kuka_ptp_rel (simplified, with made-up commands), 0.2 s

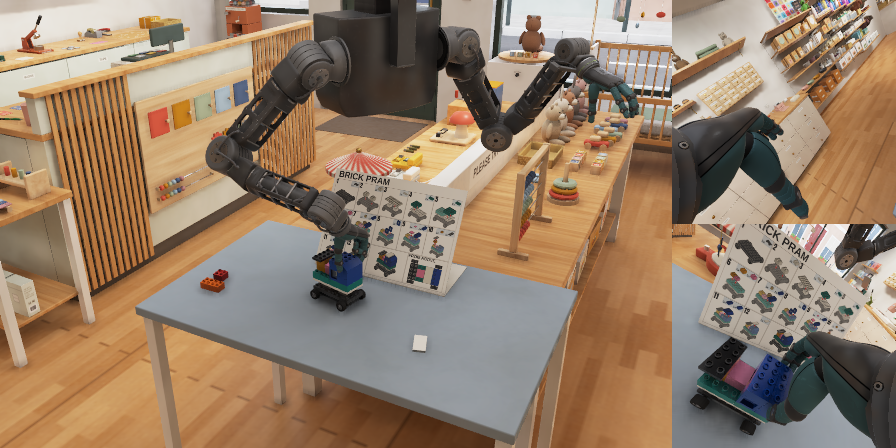R joints -27 41 -4 119 71 -84 -89, 237 -254 131, -2 -1 -100, -29 96 0, 59, tips 14 7 124, 23 81 125, 6 81 125, -10 43 56. L joints 2 26 36 135 44 -90 -4, 449 437 466, 34 -1 -94, -94 0 -34, 96, tips 15 12 123, 21 -106 124, 4 -106 125, -13 -107 122. Torso joints 524. Base. Camera 1546 -1054 959, -78 45 -42, 51 86 -2

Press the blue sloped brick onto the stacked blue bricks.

R: PTP_REL {A1 -0.02, A2 0.06, A3 0.09, A4 0.13, A5 0.07, A6 -0.07, A7 0.09}
R: GRIP(64.1)
R: SET_thumb({thumb_x 0.1, thumb_y -6.2, thumb_z 0.0})
R: SET_index({index_x 0.0, index_y 5.3, index_z 0.1})
R: SET_middle({middle_x 0.1, middle_y 5.2, middle_z 0.1})
